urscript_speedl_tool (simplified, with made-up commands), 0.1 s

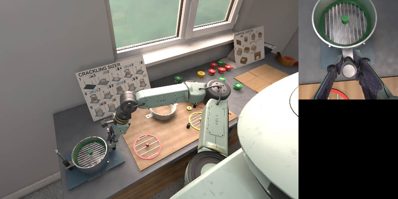R -177 652 397, -38 91 -17, -41 0 91, 25. Base. Camera 736, 0 69 73, 100 0 0

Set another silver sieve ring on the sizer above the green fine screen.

speedl(in_tool([0.001, 0.001, -0.054, 0.00, 0.00, 0.00]), a=5)
rq_move(202)
set_base([0.000, 0.000, 0.00])
